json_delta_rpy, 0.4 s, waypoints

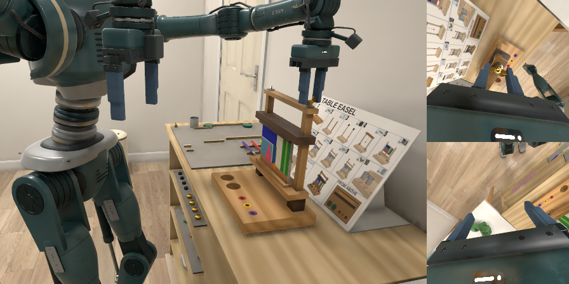R 302 -265 353, 0 0 -100, 0 100 0, 110. L 593 44 330, 1 0 -100, -69 -73 -1, 35. Base. Camera 565 -769 483, -23 92 -33, 97 25 4

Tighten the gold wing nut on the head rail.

{"left": {"position": {"x": 0.1, "y": 0.3, "z": -0.1}, "rotation": {"roll": 0.0, "pitch": 0.0, "yaw": -56.2}, "grip": 0.21}, "base": {"forward": -0.1, "left": 0.3, "turn_left": 0.0}}
